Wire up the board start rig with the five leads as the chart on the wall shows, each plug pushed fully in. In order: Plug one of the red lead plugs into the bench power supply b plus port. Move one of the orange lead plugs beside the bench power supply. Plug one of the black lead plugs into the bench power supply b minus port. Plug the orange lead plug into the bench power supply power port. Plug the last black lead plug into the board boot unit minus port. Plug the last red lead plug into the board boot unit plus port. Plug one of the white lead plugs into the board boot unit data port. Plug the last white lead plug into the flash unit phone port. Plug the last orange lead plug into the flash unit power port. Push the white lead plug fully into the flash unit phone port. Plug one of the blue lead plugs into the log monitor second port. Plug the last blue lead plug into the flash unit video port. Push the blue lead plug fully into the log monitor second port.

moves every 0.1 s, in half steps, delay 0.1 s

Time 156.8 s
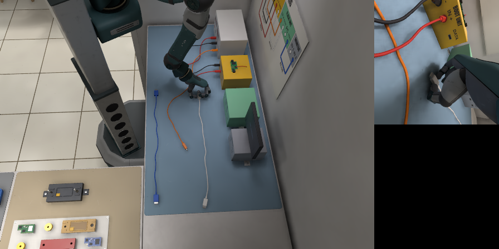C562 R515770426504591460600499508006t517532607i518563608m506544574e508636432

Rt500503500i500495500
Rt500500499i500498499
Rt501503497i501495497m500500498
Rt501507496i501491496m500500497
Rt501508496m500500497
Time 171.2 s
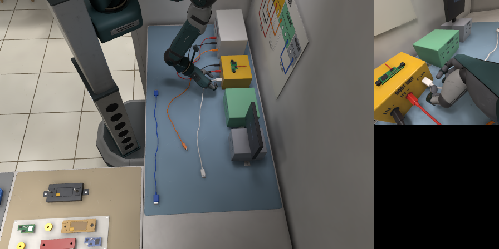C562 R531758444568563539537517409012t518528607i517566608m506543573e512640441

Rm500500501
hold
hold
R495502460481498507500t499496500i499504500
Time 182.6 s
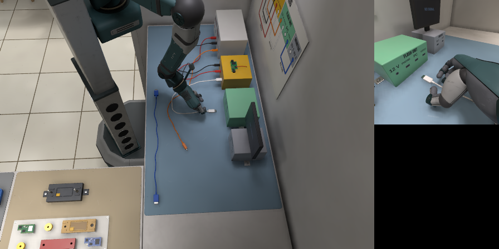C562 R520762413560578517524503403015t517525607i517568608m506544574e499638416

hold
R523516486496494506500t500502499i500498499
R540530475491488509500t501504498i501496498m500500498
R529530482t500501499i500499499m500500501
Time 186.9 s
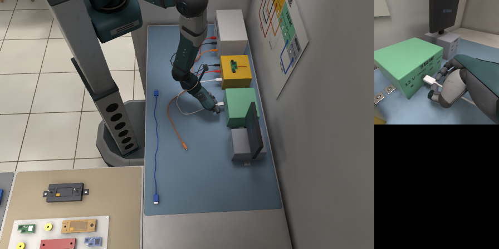C562 R535761411556580522533503406004t518533607i518558608m507545563e502632421

Rt500506497i501492496
Rt501508496i502491495
R504500500t501511494i502488493
R506500500500498500500t502512493i503487492
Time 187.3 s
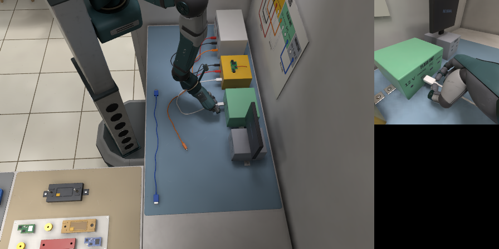C562 R535761411556580522533503406004t518533607i518558608m507545563e502632421

Rt502513493i503486492
hold
hold
R508500501t502516491i504483490
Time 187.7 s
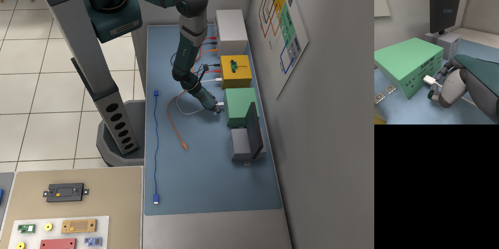C562 R535761412555580522533503406004t518533607i518558608m507545563e502632421

R510500503t502517490i504483489
R512500501500498500500i504482489
R514500501
R516500503
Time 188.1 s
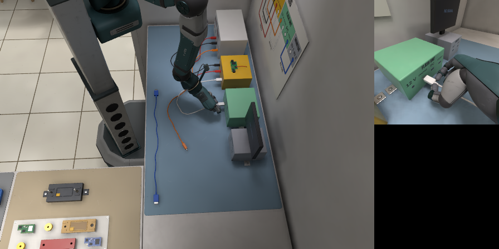C562 R536761412555580523533504406004t517533607i518558608m507545563e502632422

R516500503502500502500
R516500503504500502500
R516500503504500502500
R512502501504500502500
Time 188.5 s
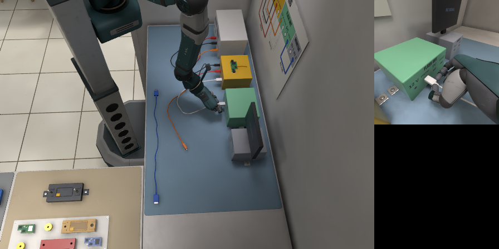C562 R537761412555580524533506406004t516533607i518558608m507545563e503631422

R510500501
hold
hold
R504500500t503515491i503485492
R500498502500500500500t503513492i503487493
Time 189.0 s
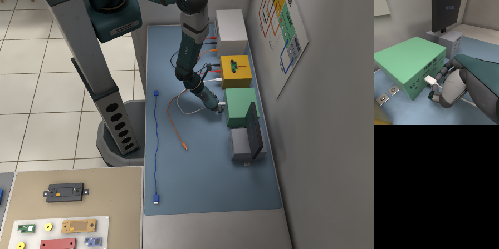C562 R537761412554580525532508406004t516532608i518558608m507545563e503631423

Rt502511493i502489494
R500500502t502510494i502489495
Rt501509494i501490495
Rt502508495i502491496
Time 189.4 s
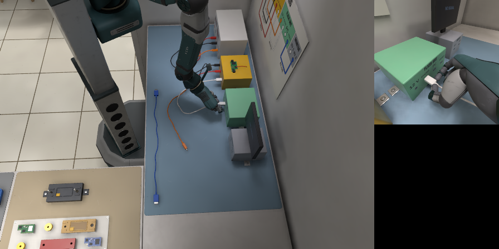C562 R537761413554580525532508405004t516532608i519558608m507545563e503630423

Rt501506497i501493497
Rt500502499i500498499
Rt500499500i500501500
Rt500496501i500503500
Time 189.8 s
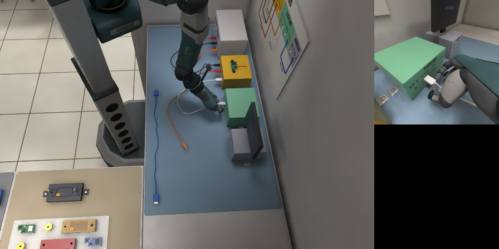C562 R537761412554580525532508405004t517532608i519558609m507545563e502630422

Rt500494501i500505500
Rt500496499i499507499m500499505
Rt500499498i498505499m500499506
Rm500500506
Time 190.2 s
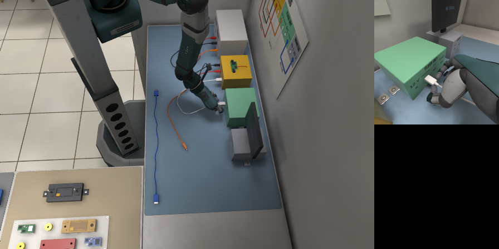C562 R537761413554580525532508406012t517527608i519564608m507544564e503630423

R496496498i499500500m500500506
R472480492500504500500m500500505
R453464487500508500500m500500504
R462472491500506500500
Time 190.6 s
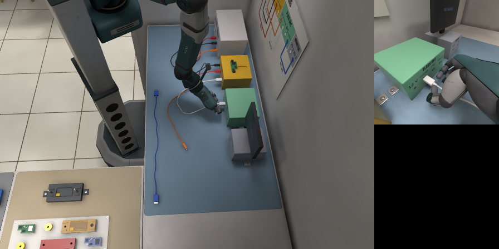C562 R535759412554580524530508405012t517528606i517566608m507544572e502629422

hold
hold
hold
R484504475481486511500t500497500i500503500
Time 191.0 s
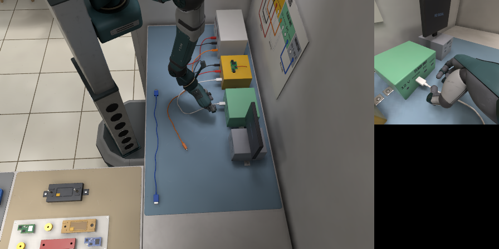C562 R530755411555580522528508404012t517528606i517566608m507544574e500625420

R467506452462472523500
R462506445456466529500t500498500
R462506445456464531500
R462506445456464533500
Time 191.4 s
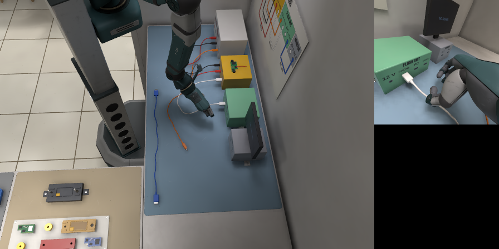C562 R524757402540591511544492410016t517525606i517569608m507544574e496625414

R462508445458464533500
R462508445458466533500
R462506445459466535500
R462506445459464537500
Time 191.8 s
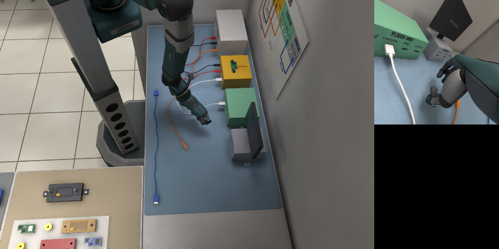C562 R515759390516598488569480431016t517525606i517569608m507544574e490625408

R462506447459464537500
R462508447461466537500
R462508447463466538500
R462508447463466540500
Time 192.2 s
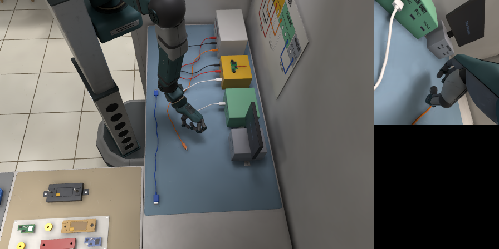C562 R506760377495592460589486457016t517525606i517569608m507544574e485626402

R462508447463464542500
R463508449465464542500
R465506452467468540500
R476504470478480525500
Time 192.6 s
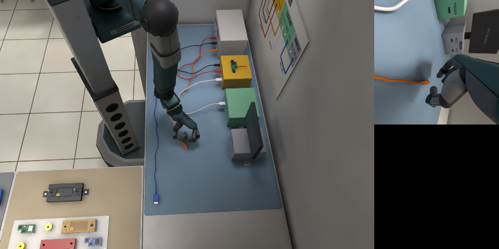C562 R497761365483574435598508484016t517525606i517569608m507544574e480629398

R491500489
hold
hold
R514518505500498500500
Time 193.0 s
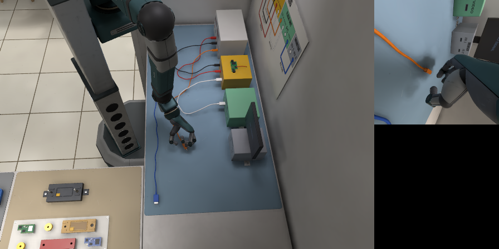C562 R494761361482565426598517491016t517525606i517569608m507544574e478631396

R525536510500494500500
R519540509
R508532505
R502516502
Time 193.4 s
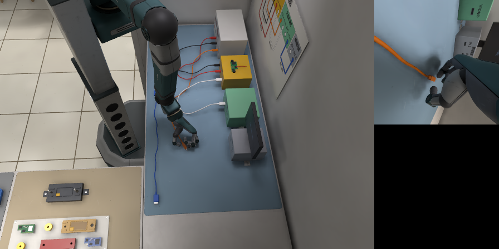C562 R498767362484565426598518494016t517525606i517569608m507544574e480637397

R500506502
hold
hold
Rt500505500i500496501
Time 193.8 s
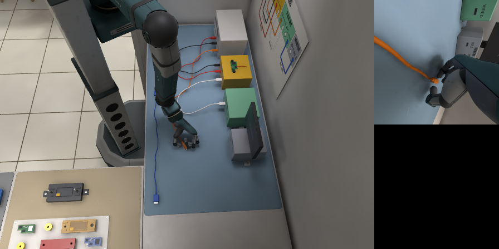C562 R498769362484565426598516494015t517525606i517568607m507544574e481639397

hold
R498506502i501496501
Rt501502500i501495500
Rt501502500i501495500
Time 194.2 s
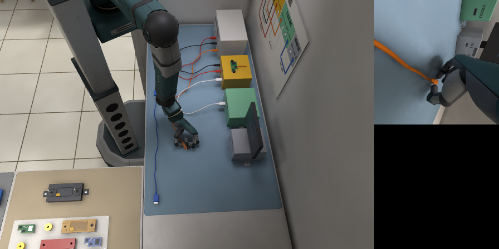C562 R499769362485565426598516494010t517530606i517565608m507544574e481639397

Ri501495500
Rt500497500i501494500
Ri501494499
Ri501494499
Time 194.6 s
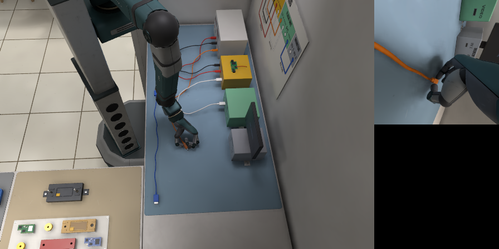C562 R499769362485565426599516494008t518531606i517564609m507544574e481639397

Ri501493499
hold
Ri501494499
Ri501494499
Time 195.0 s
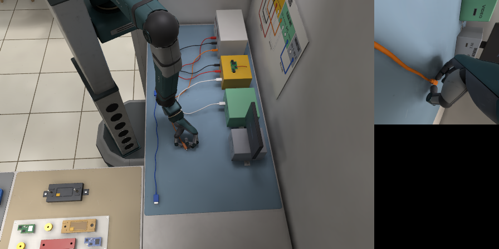C562 R499769362485565426599516494010t518528606i518561609m507544574e481639397

Ri501494499
Ri501494499
Ri501494499
Ri501494499
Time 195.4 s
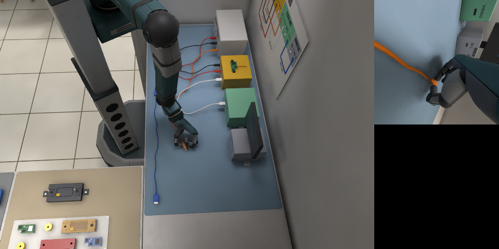C562 R499769362485565426598516494008t518528607i518558609m507544574e481639397

Ri501494499
Rt500502499i501497498
Rt500506498i501495496m500500498
Rt501510496i502491494m500500497
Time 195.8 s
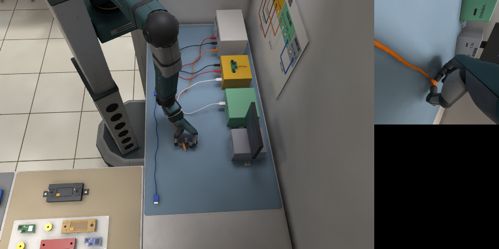C562 R499769362485565426598516494007t518528606i518556609m507544574e481639397

Rt501509497m500500497
Rt501508497i502489495m500500497
Rm500500497
Rm500500497
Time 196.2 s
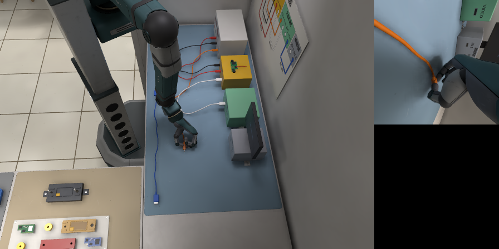C562 R499769362485565426598517494002t518533605i519556608m507544570e481639397

Rm500500497
hold
R500504506502496504500m500500497
R506488528505482520500
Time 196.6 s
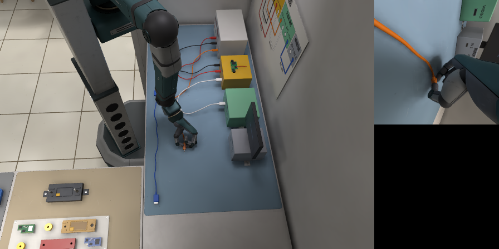C562 R499769362485565426598517494001t518534606i519556609m507544567e481638397

R512470555506466536500i502489493m500500497
R514468565503456542500i502488492m500501498
R511478567503452542500
R509488573507452543500
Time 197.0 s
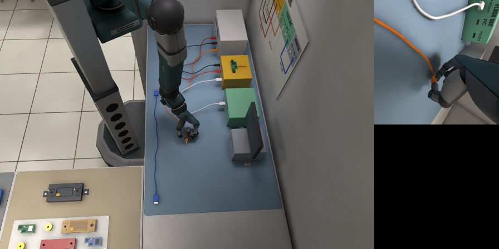C562 R501764372487564425591538516001t518534606i520555609m507544564e485629402

R511492579509450541500
R510494585511450539500
R510496587513450539500
R512498589516450537500
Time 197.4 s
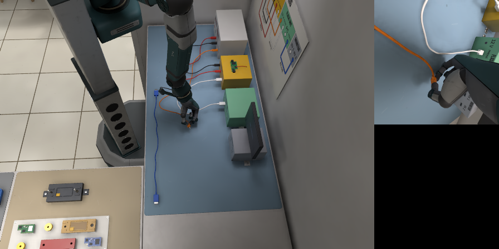C562 R504762389495566425564560548001t518534606i520555609m507545563e492621411

R518500593517456537500t500509496i501486492
R523502600522466536500
R531504600520472533500
R538510589510470523500
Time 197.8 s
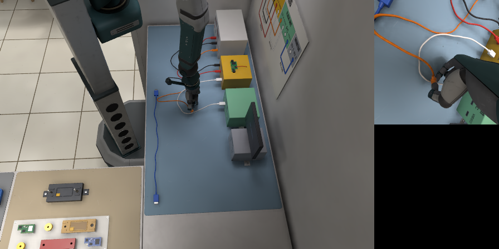C562 R507763409500575434527564572001t518534606i519555610m507545563e500616424

R543518573503466510500
R540524553502468504500
R534522534500476502500
R519512517500488500500
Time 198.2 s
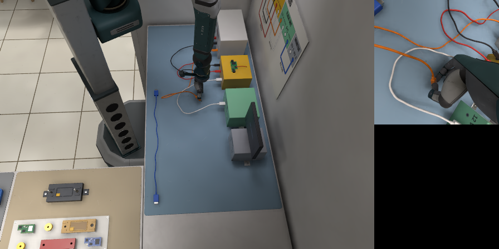C562 R516767424506578438502562578001t518534607i518555610m507545563e507620437

Rt501512494i503487491
hold
R504506500500500500500
hold
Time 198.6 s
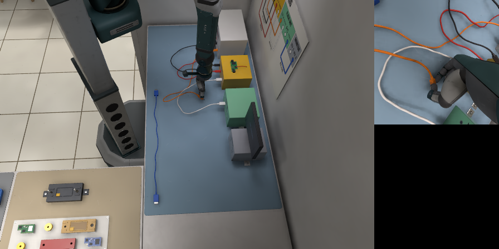C562 R518767426510578438497562578002t519532608i519553610m507545563e508621440

hold
Rt500513493
Rt500509494i502494493m500500502
R502506498t499502497i500505497m500497505
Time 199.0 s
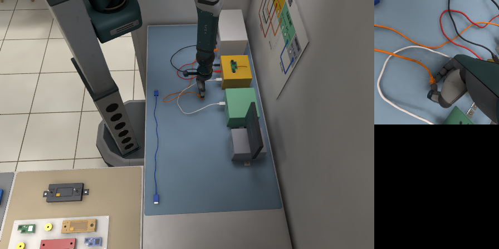C562 R518767427510578439497562578002t519532608i519552610m507545563e508621440

Rt499497500i498513499m500497509
Rt499495500i498514499m499500509
Rt499495501i497515501m499501506
Rt500498499i497517503m500501502
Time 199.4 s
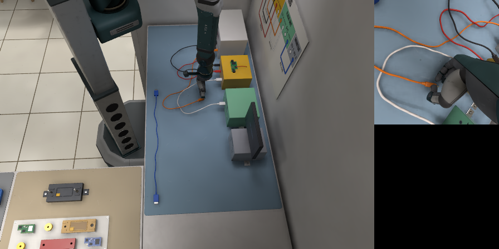C562 R519767426510578439497562578005t518529608i519555604m506543573e508621440

Ri497518504m500500501
Rt500501499i496519505
Ri496520506
R498504502500504498500i496521506
R496486500499522492500i496522507
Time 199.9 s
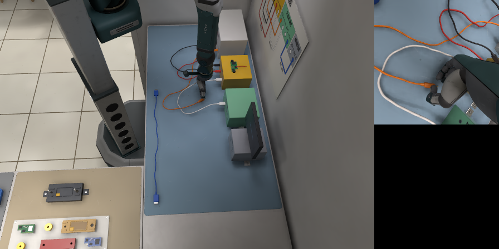C562 R519767426509578439497562578008t518528607i519559604m506543574e508621440

R492470499499544486500i496521506
R490474495501562480500
R489484491504574476500i501495500
R488492493506576474500i502487498
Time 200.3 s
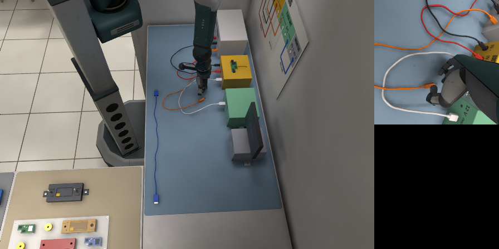C562 R517762427496578438532560573019t518528607i515581610m506543574e507616440

R490494495508574474500i502487498
R490496497512574475500i501492498
R488498497514574473500
R488500497516572473500
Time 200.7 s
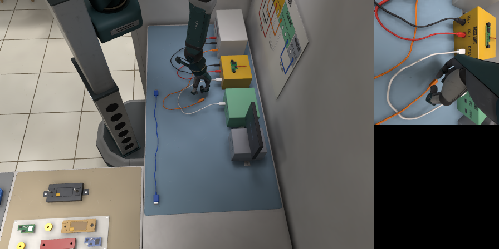C562 R514761426479585451577545545012t518528607i517567608m506543574e505614436

R488500499516572471500
R488500499518570469500
R488502499520570469500
R488502499522568467500
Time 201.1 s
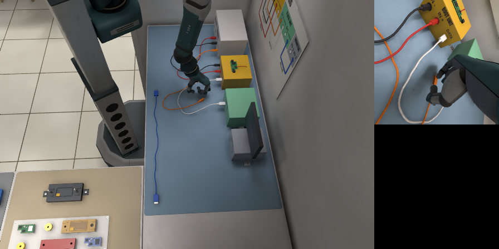C562 R512761427479595475598522500011t518528607i517566608m506543574e504616432

R488502499524568466500
R488504499527566464500
R486504499527564464500
R486504499529562462500
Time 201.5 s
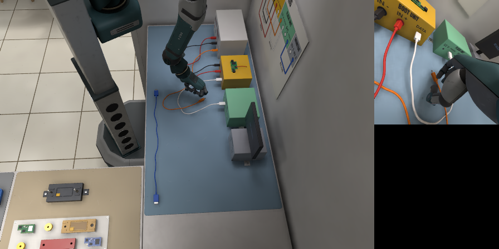C562 R510762428499600501589501453011t517528607i517566608m506543574e504623427

R488506499531560460500
R488506499533560458500
R488506501533556456500
R488506501535554454500
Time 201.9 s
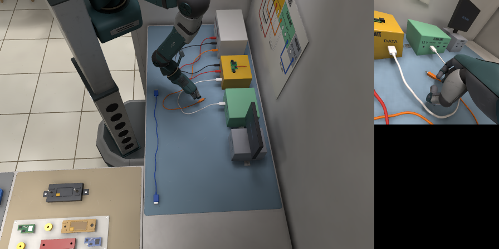C562 R508763429533593517558494418011t518528607i517566608m506543574e503635423

R488506499535550456500
R492504499522530471500
hold
R500500500500502498500
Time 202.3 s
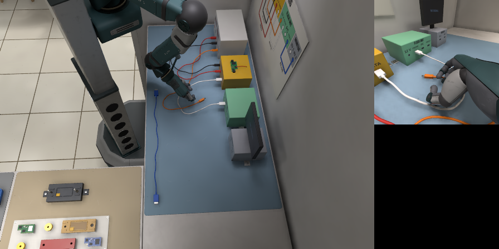C562 R508763429561577520531500405011t518528607i517566608m506543574e503648421

hold
R496498498t500503500i500497500
R483488491502506500500t500502499i501497499m500500499
R475480484504512500500t500502500i500497500m500501500
R498496478508514499500t500502498i501496498m500500499
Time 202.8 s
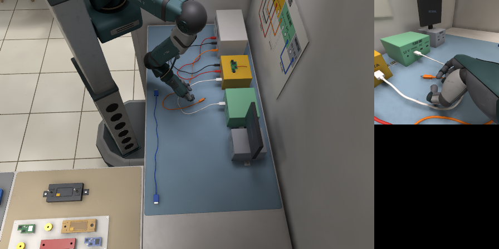C562 R506762428561577519529501404009t518530607i518564608m506543574e502648420

R526516476512512497500t500501500i500499500m500500501
R527516484510508499500t500502499i500497499m500500499
Rt500499501i499501501m500500501
Ri500501501
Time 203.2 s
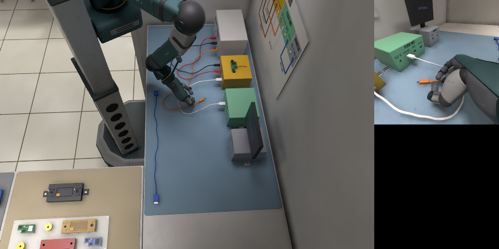C562 R509763424564574520521507403006t517532606i518562607m506543574e501646418

hold
R504502498
R525516490498498500500
R541530483
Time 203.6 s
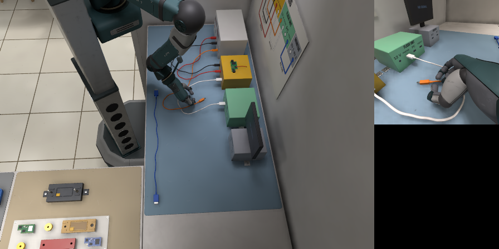C562 R509763424564574520521508403007t517531606i518563608m506543574e501646418

R533536486500498500500
R514532495
R500520500
hold
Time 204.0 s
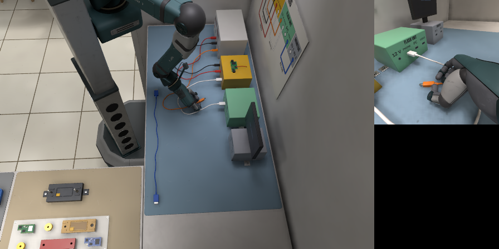C562 R515770421564574521523507403007t517531606i518563608m506543574e501650419

R498504500
hold
Ri499502501m500501500
Rt500505500i499496501
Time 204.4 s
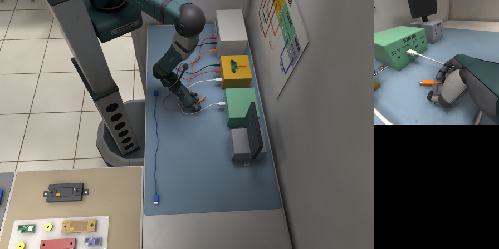C562 R515770421564574520523507403006t517531606i519561607m506543574e501650419

Ri500496501
Ri500496501
Rt500503500i500495500
Ri500495500
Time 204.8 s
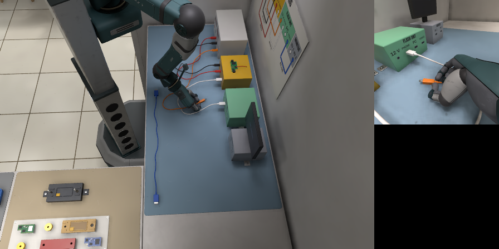C562 R515770420564574520523507403002t517535607i518559608m506544574e501650419

Rt500502500i500495500
R500504504t500498500i500499500
Rt501505496i501493496m500500498
Rt502512492i503487492m500500497
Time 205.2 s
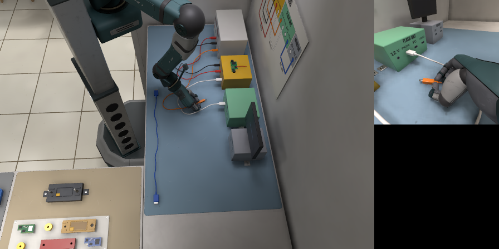C562 R515770420564574520523507403000t517536607i518557608m506544574e501650419

Rt502516490i503484490m500500497
Rm500500497
Rm500500497
Rt502516490i503484490m500500497
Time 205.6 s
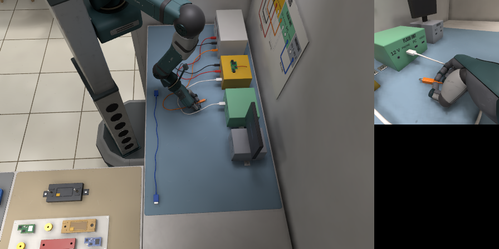C562 R515771421564574520523507403000t518536606i519556608m506544571e501650419

R500502502t502517490m500500497
hold
R500502502m500500497
R504492502508504503500
